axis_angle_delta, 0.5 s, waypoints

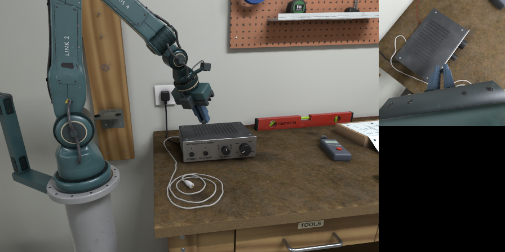R 308 -198 1016, 47 -15 -87, -12 -99 11, 9. Camera -396 -538 1271, 82 46 -34, 48 -88 -3

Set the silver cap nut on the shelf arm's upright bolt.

position: -0.7 18.0 1.1; rotation: 0.03 0.00 1.00 36.0; gripper: 0.6
